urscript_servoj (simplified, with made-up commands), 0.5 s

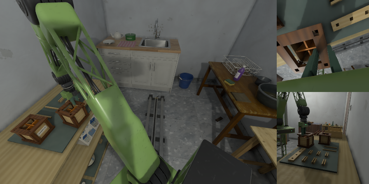R joints 1 34 116 -1 30 -23, 755 -12 142, 0 0 -100, 39 -92 0, 27. Torso joints 636. Base. Camera -3 131 767, 51 -57 -64, -74 -67 0
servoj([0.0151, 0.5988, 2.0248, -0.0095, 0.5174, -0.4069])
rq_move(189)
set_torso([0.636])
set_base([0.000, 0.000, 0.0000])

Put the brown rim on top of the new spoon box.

servoj([0.0196, 0.6143, 2.0268, 0.0161, 0.4989, -0.4339])
rq_move(255)
